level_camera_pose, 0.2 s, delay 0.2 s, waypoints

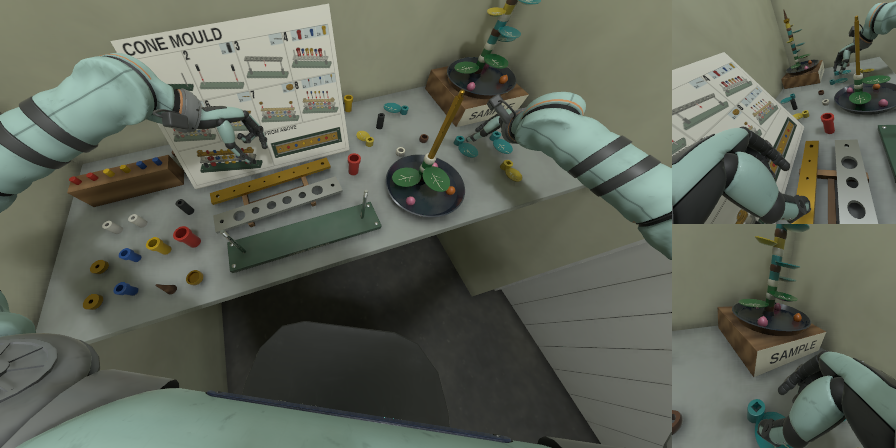R 344 409 466, -38 85 37, 70 0 72, 20, tips 13 17 104, 13 63 106, 5 36 62. L -174 336 345, 36 91 -22, -52 0 -85, 21, tips 13 -16 105, 13 -62 105, 5 -37 62. Base. Camera 465, -2 89 46, 100 3 0
R586602367462585537570500572020t500500500i500500500m500500500 L457584336536591478448500415021t500500500i500500500m500500500 B500500500

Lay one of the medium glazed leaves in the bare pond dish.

R584610373462585537570500572020m500500499
